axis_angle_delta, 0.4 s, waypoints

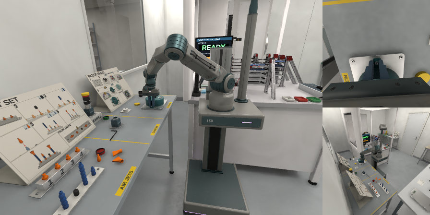R 25 -460 32, 0 -1 -100, -3 -100 1, 13. Base. Camera 1064 -143 420, -91 -22 -35, -21 98 -5

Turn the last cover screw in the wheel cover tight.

position: 1.1 -0.5 0.0; rotation: 0.77 0.45 -0.45 0.2; gripper: 1.3
base: 0.0 0.0 -0.1
